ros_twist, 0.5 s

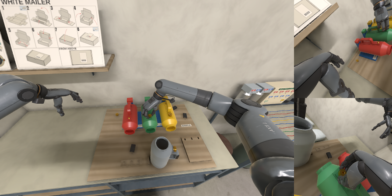R 557 -65 194, -1 -1 -100, -33 94 0, 16, tips 16 31 123, 25 64 124, 6 64 124, -13 40 64. L 539 364 337, 0 1 -100, -91 42 0, 87, tips 17 5 123, 28 -98 125, 6 -99 125, -17 -99 121. Base. Head -5 41. Camera 135 -8 723, 75 -6 -66, -9 -100 0

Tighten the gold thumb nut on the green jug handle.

right_twist: {linear: {x: -0.001, y: 0.000, z: 0.000}, angular: {x: 0.00, y: 0.01, z: -1.53}}
right_gripper: {position: 0.001}
right_thumb: {thumb_x: -0.003, thumb_y: -0.011, thumb_z: 0.011}
right_index: {index_x: 0.000, index_y: 0.005, index_z: 0.004}
right_middle: {middle_x: 0.000, middle_y: 0.006, middle_z: 0.006}
right_ring: {ring_x: 0.000, ring_y: 0.000, ring_z: -0.007}
left_twist: {linear: {x: 0.000, y: 0.000, z: 0.000}, angular: {x: 0.00, y: 0.00, z: 0.00}}
left_gripper: {position: 0.087}
left_thumb: {thumb_x: 0.000, thumb_y: 0.000, thumb_z: 0.000}
left_index: {index_x: 0.000, index_y: 0.000, index_z: 0.000}
left_middle: {middle_x: 0.000, middle_y: 0.000, middle_z: 0.000}
left_ring: {ring_x: 0.000, ring_y: 0.000, ring_z: 0.000}
cmd_vel: {linear: {x: 0.000, y: 0.000}, angular: {z: 0.000}}
head: {pan: 0.00, tilt: 0.00}
